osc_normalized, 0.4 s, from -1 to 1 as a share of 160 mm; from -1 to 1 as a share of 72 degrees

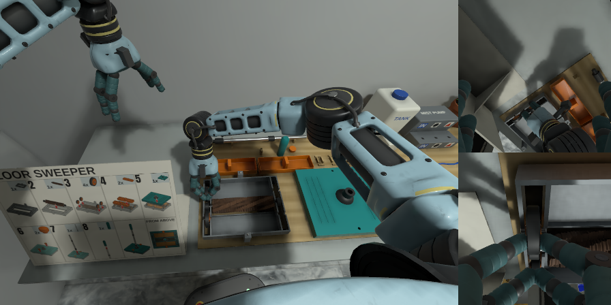R 403 -21 70, -43 9 -90, -20 -98 0, 6, tips 19 -12 130, 19 10 131, -19 5 130, -19 -5 130. L 558 99 340, 0 0 -100, 64 -77 0, 112, tips 19 66 131, 19 -66 131, -19 -66 131, -19 66 131. Base. Camera 127 -19 622, 59 -16 -79, -26 -97 0

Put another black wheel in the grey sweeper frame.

[-0.001, -0.001, -0.016, 0.000, 0.000, 0.000, 1.00, 0.000, 0.000, 0.000, 0.000, 0.000, 0.000, 0.000, 0.000, 0.000, 0.000, 0.000, 0.000, 0.000, 0.000, 0.000, 0.000, 0.000, 0.000, -1.00, 0.000, 0.000, 0.000, 0.000, 0.000, 0.000, 0.000, 0.000, 0.000, 0.000, 0.000, 0.000, 0.000, 0.000, 0.000]
